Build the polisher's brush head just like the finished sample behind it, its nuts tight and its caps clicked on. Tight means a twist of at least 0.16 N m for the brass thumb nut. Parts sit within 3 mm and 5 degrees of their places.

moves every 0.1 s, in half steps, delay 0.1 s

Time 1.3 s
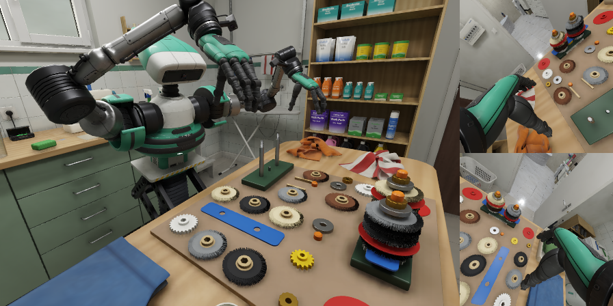C520 R499518373499600501571501430096t515488623i521606624m504606625r487607622l472604602e409511373 L568539464499600500429500570096t515512623i521394624m504394625r487393622l472396602e543541550

hold
Lm500502500
Li498500500m500519499r500511501l500502501
Li496500500m500544485r500542494l502524507
Li495500500m501555462r502563467l506554496
Lm502541456r503550448l507561468
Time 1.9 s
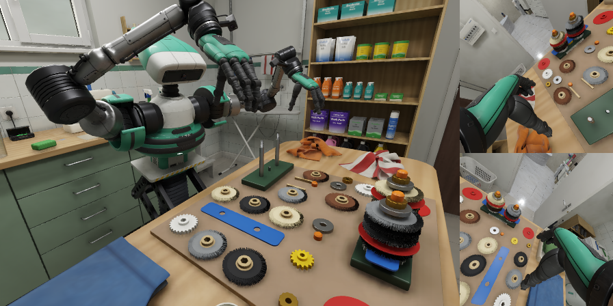C520 R499518373499600500571501430096t515488623i521606624m504606625r487607622l472604602e409511373 L568539464499600500429500570080t515512623i517394624m504439609r488438613l474424609e543541550

Li498500500m502517469r502523457l505538455
Lm501504488l501510466
Lm500501494l500499484
Li500501500m500500496r500499495
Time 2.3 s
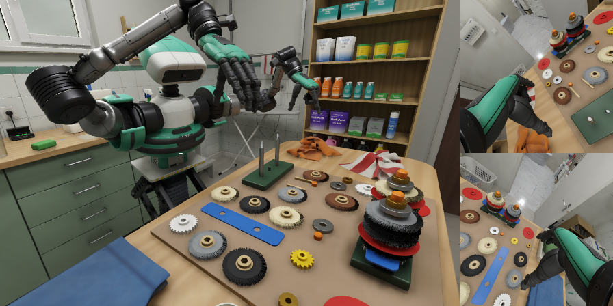C520 R499518373499600500571501430096t515488623i521606624m504606625r487607622l472604602e409511373 L568539464499600500429500570072t515512623i515395624m506457578r490461570l478461563e543541550

L504504497t500494501i500506501l501500497
L510510490497500501500t500489501i500511501
L523524479495498504500t500488501i500514498
L539538467492498507500t500489499i500514492
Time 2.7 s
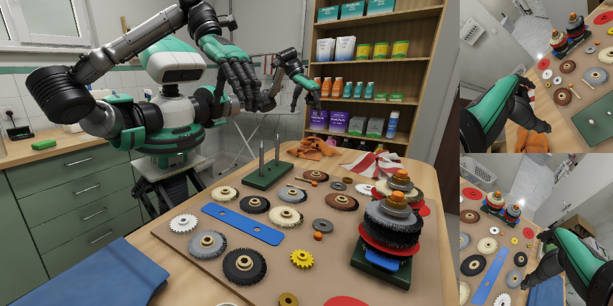C520 R499518373499600500571501430096t515488623i521606624m504606625r487607622l472604602e409511373 L570542462498600498428500570055t515502624i516407625m506456575r490460566l479461560e543542549

L549552456490498510500t500489493i500514484
L558558450487498511500t500488485i501511485
L562562445487496511500t500490484i500503492
L563564444487496511500t500495491i500503498
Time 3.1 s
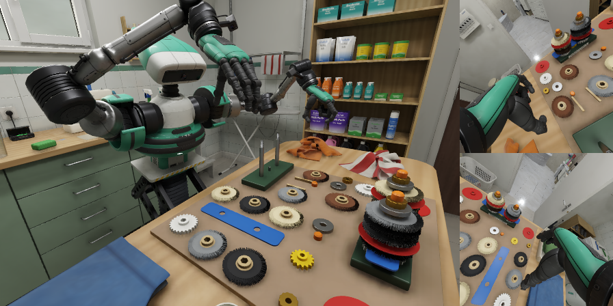C520 R500518373499600500571501430096t515488623i521606624m504606625r487607622l472604602e409511373 L582554452490599491427499568032t516487611i516422608m506456575r490460566l479461560e545547544

L563564444486496508500t500495495
L563564444486496508500t500495501i501506498m500500498r500500499l500500499
L562564445485496510500t500498498i500501499m500500499r501500500
L562564445485496510500r501500500
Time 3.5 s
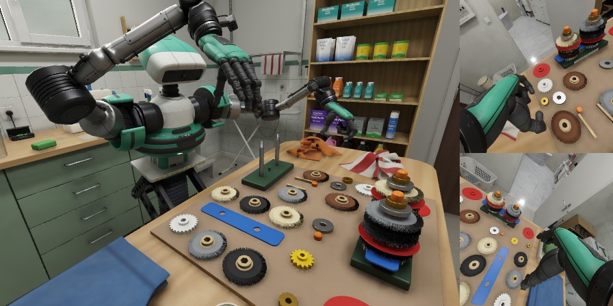C520 R499518373499600500571501430096t515488623i521606624m504606625r487607622l472604602e409511373 L594568440483597481425499567025t516481608i517426607m506456573r490460566l479461559e548553535

L563566444485496510500m500500501r500500501e508522445
L563564444486496508500r499500500
L561560447486496508500
L554554452489496508500
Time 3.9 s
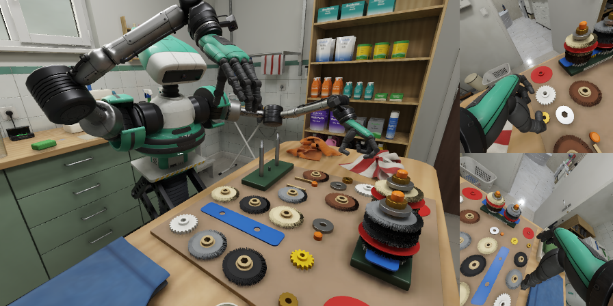C520 R500518373499600500571501430096t515488623i521606624m504606625r487607622l472604602e409511373 L607581428476593472424499565026t516482606i516425607m506456574r490460566l479461559e549558521

L542540461490498506500
L528526474494498503500
L516514488
L506504497498498499500
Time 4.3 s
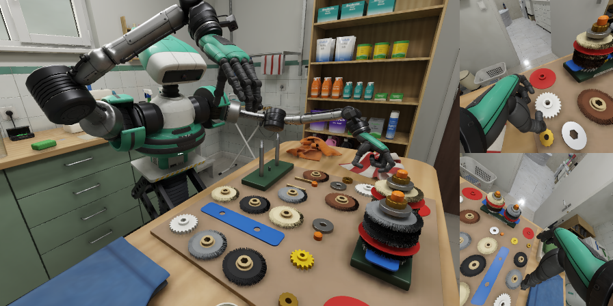C520 R500518373499600500571501430096t515488623i521606624m504606625r487607622l472604602e409511373 L613588422472591468424499564026t516482606i516425607m506456574r490460566l479461559e549559511

hold
L500498500
hold
L496506495
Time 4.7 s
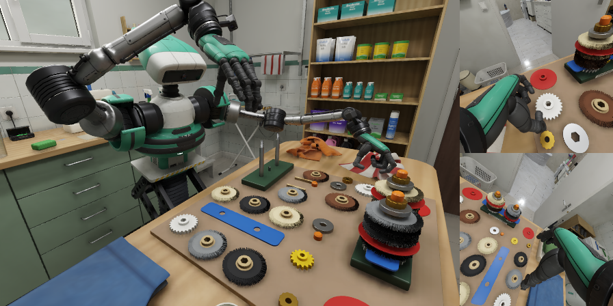C520 R500518373499600500571501430096t515488623i521606624m504606625r487607622l472604602e409511373 L614588422473591468423500564026t516482606i516425607m506456574r490460566l479461559e548559512

L491514488
L485528478
L481540471
L482542474
